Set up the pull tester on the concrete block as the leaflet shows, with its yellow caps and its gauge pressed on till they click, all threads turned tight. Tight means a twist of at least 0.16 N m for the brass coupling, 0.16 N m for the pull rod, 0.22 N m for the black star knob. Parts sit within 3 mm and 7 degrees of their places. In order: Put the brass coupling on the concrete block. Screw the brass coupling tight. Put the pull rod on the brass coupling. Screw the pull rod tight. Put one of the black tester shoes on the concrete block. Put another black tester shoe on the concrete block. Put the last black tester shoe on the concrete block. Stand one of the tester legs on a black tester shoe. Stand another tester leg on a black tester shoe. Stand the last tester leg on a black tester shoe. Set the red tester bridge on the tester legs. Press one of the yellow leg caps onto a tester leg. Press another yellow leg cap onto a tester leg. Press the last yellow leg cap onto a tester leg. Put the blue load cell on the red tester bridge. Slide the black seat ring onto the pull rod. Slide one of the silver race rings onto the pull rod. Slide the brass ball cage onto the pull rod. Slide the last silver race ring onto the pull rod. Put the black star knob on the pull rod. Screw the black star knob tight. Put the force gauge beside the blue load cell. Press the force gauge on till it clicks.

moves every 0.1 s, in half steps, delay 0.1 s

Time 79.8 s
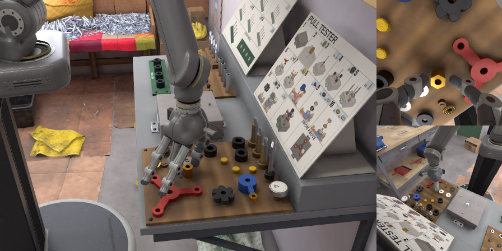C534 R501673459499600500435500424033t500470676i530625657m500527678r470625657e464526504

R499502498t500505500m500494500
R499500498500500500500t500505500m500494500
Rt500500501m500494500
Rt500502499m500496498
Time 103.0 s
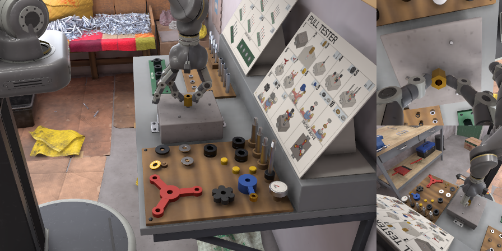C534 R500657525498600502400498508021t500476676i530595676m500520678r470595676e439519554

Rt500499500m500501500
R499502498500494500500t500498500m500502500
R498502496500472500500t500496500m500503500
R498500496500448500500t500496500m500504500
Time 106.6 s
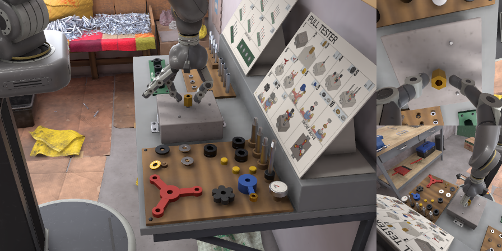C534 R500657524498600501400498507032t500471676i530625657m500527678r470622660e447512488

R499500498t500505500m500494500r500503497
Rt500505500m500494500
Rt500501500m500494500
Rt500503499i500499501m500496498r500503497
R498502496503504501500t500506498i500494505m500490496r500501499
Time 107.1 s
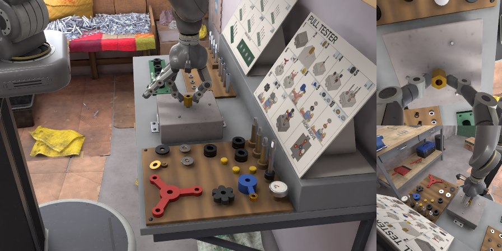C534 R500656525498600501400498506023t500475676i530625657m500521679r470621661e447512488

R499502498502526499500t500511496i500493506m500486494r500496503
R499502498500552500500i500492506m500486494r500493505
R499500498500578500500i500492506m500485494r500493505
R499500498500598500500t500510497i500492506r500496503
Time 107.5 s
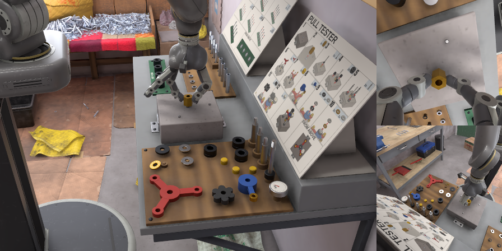C534 R500657525498600502404498527021t500476676i530618662m500520678r470614666e446512489

R499500498500604500500i500492505r500499500
R499500498500606500500i500492505r500501499
R499500498500606500500i500492505r500501499
R499500498500606500500i500492505
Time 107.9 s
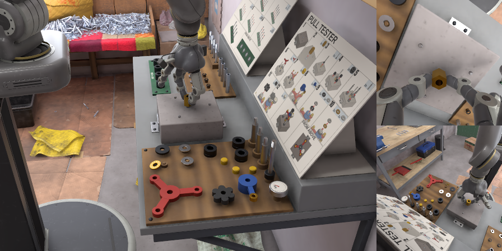C534 R500657525500600503452498588021t500477676i530608669m500520678r470605672e445509497

R499500498500606500500i500492505
R501500497500606500500i500492504r500504497
R501500497500606500500
R500500496499606498500
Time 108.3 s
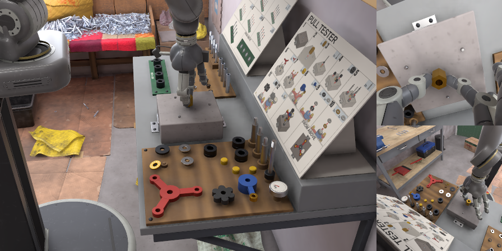C534 R500657525502600502533498594021t500477676i530599674m500520678r470603673e443507506

R500500496499606498500i500497501
R500500496500606500500
R500500496500606500500
R500500496500604500500
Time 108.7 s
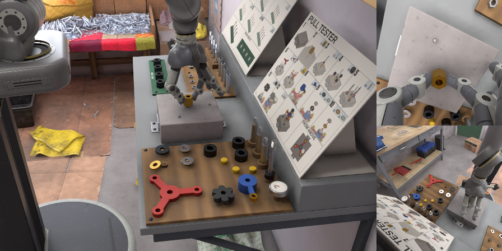C534 R501657525503600499592498539021t500476676i530595676m500520678r470602674e442507515

R499500494500606500500
R499500494500606500500
R499502494500606500500
R497502495500606500500
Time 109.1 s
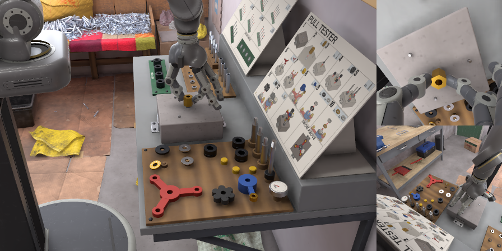C534 R501657525501600498586498449021t500476676i530594676m500520678r470602674e441508526

R497500495500606500500
R497500495500606500500
R497502495498606501500
R496502495498606501500
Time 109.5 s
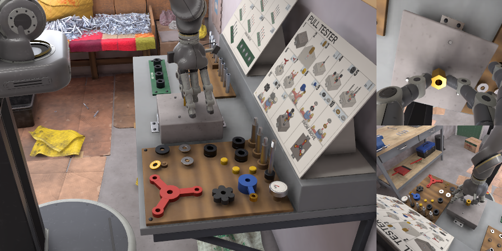C534 R501657525499600498530498405021t500476676i530594676m500520678r470602674e441510532

R496500495500606500500
R496500495500606500500
R496502495500604500500
R496502497500606500500
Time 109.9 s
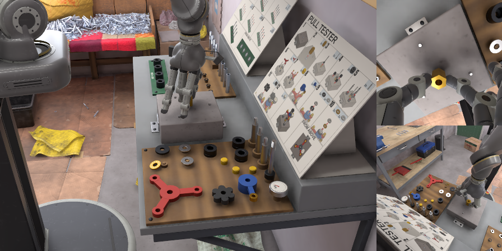C534 R501657525497600499449498414021t500476676i530594676m500520678r470602674e440513541

R496500497500606500500
R496500497498602501500
R496502497498584501500
R497500499500562500500
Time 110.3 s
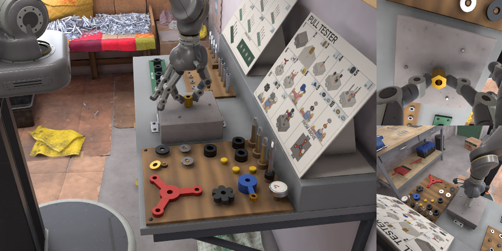C534 R500657525497600501402498479021t500476676i530594676m500520678r470602674e439517551

R498500496500532500500
R498500496500510500500
hold
hold
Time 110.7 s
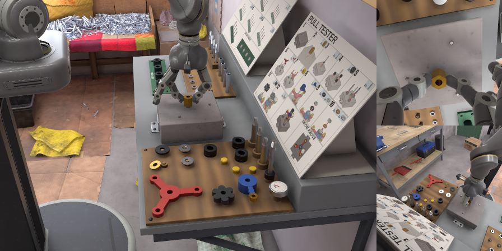C534 R500657525498600502400498509021t500476676i530594676m500520678r470602674e439519555

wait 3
R496498497
hold
hold
R496500497500498500500t500505498m500493498r500503498
Rt500500499m500499500r500501500
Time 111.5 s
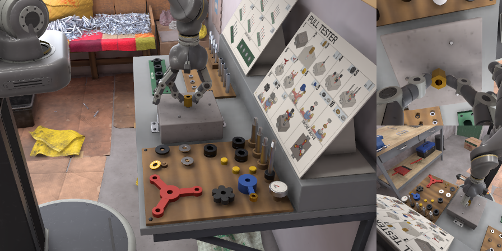C534 R500657525498600502400498508021t500476676i530594676m500520678r470602674e438519555

R496498497500498500500t500498500m500502500
R498500496500494500500t500498500m500503500
R498500496503474501500t500497500m500504500
R499500498503448501500t500495500i500509496m500506500r500507496
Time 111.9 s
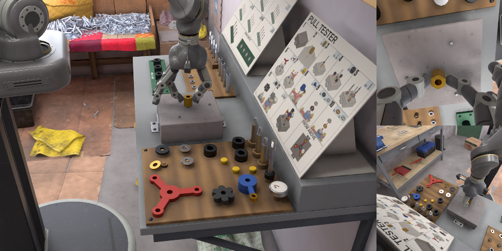C534 R500657525498600501400498505025t500473676i530594676m500522678r470602674e438519555

R499500498500422500500t500495500i500517491m500505500r500513491
R499502498499402498500t500497500i500517491m500504500r500511492
R499502498500394500500i500516489r500510493
R500502496500394500500i500515489r500512491
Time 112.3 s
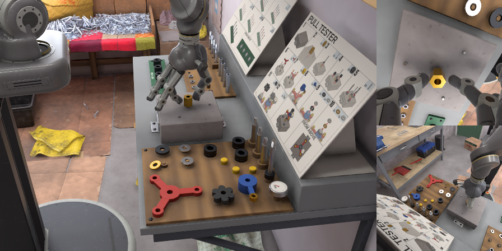C534 R500657525497600500414498450035t500469676i530608669m500527678r470611668e439515547

R501500497502396499500t500501500i500512491r500510492
R499500498501396502500r500507494
R499500498500396500500i500502498
R499502498500394500500i500502498
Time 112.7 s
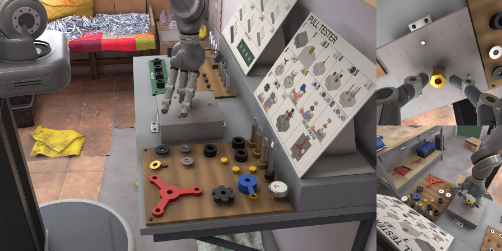C534 R500657524498600498479497402036t500469676i530623658m500528678r470622659e440511538

R498502496500394500500
R498500496503396501500
R499500498503396501500
R499502498500396500500i500503497
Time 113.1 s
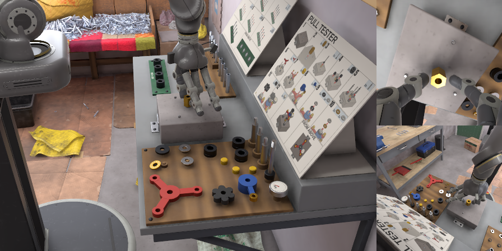C534 R501657524500600497566498425036t500469676i530622659m500528678r470625657e441508527

R497502499500396500500
R497500499500394500500
R498500496500394500500
R498502496500396500500
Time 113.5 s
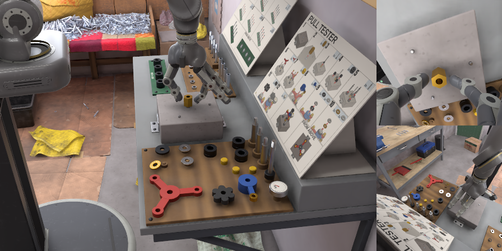C534 R500657525502600497600498499036t500469676i530622659m500528678r470625657e441507519

R498502496501396502500
R499500498501394502500
R499500498502394499500
R498502496502396499500
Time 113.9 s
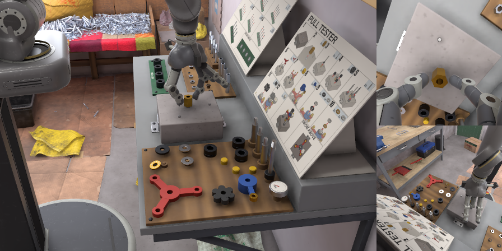C534 R500657525503600499575498566036t500469676i530622659m500528678r470625657e442507512

R498502496501396502500
R498502496501394502500
R498502496500394500500
R498500496500396500500
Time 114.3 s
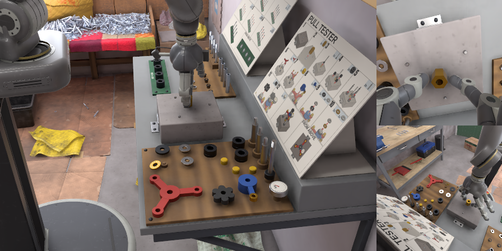C534 R500657525502600502502498600036t500469676i530622659m500528678r470625657e444508503

R499500498502396499500
R499502498502394499500
R498502496500394500500
R500500496500398500500
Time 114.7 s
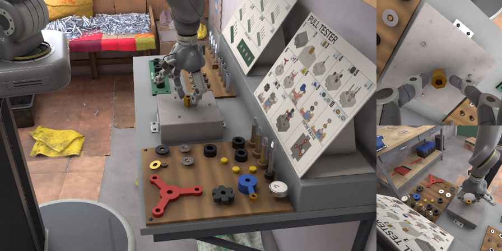C534 R500657525500600503427498569036t500469676i530622659m500528678r470625657e445510494

R498502496500416500500
R499502498500438500500t500505500i500503497m500495500
R499502498500468500500t500506500
Rt500506500m500495500
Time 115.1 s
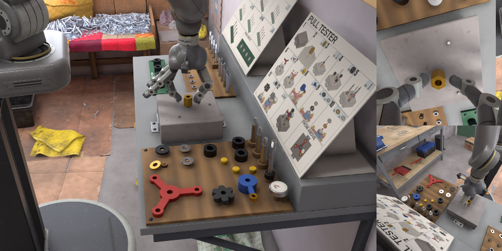C534 R500657524498600502400498510034t500470676i530622659m500528678r470625657e447512488

Rt500506500i500503497m500494500
Rt500501500m500495500
Rm500494500
Rt500504499m500497499
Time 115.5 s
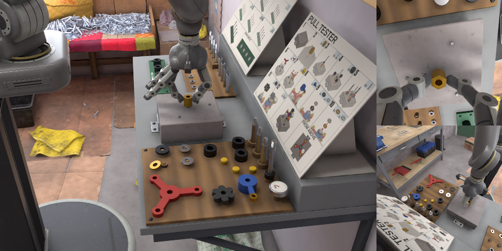C534 R500657524498600502400498506023t500475677i530621660m500522679r470625657e447512487

R498500496500506500500t500509497i500501499m500491496r500498502
R499500498500526500500t500516494i500498501m500482492r500494505
R499502498500552500500t500521491i500495504m500472487r500491507
R497500499500580500500i500493505r500491507
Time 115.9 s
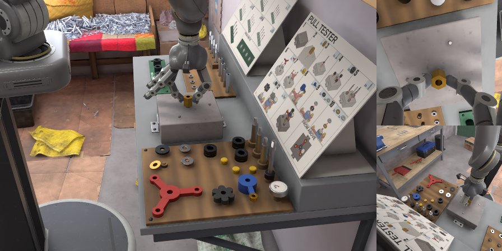C534 R500657524498600502401498516021t500476676i530619662m500520678r470623659e447512488

R497500499502600499500t500520492i500495504m500472487r500492506
R497500499502608499500i500497502r500492505
R499498498500608500500i500499500r500492505
R499498498500608500500r500492505
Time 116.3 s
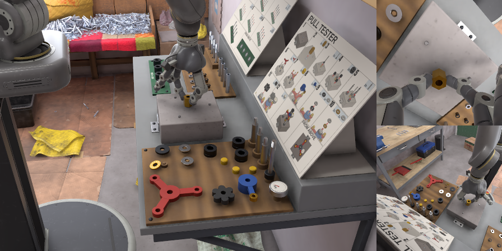C534 R500657525500600503437498577020t500477676i530609670m500520678r470612667e445510495

R499500498500608500500i500501499r500492505
R501500497500608500500r500492505
R501498497500608500500r500493504
R500498496500608500500
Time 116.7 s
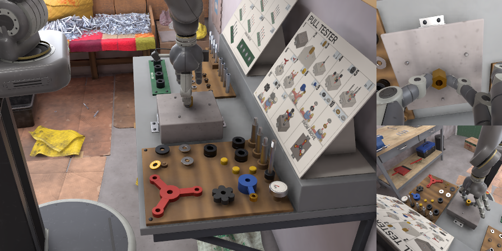C534 R500657525502600502516498599020t500477676i530603673m500520678r470602673e444508504

R500500496498608501500
R500500496498608501500
R499498494499610498500
R499498494499608498500
